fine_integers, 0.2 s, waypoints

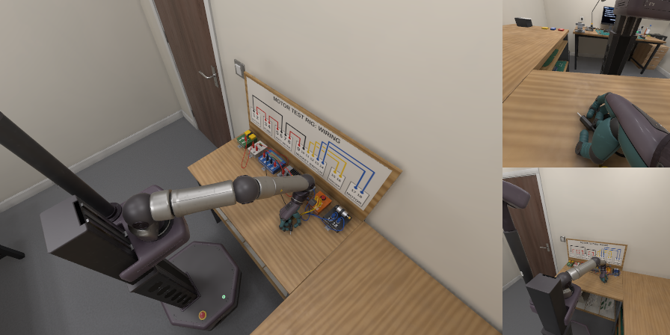R 520 -274 817, -16 -47 -87, -95 32 0, 13, tips 18 27 106, 18 67 108, 6 43 74, -10 40 66, -21 39 59. Base. Camera 174 -523 1862, 33 50 -80, 78 -62 -7
51977,-27395,81662,15705,-21796,4162,1299,1758,2730,10603,1769,6708,10768,602,4349,7421,-985,4032,6644,-2084,3938,5920,0,0,0

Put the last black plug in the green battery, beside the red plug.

52000,-27416,81594,15719,-21796,4172,1094,1760,2980,10603,1769,6406,10768,601,4352,7436,-990,4036,6664,-2056,3939,5904,0,0,0
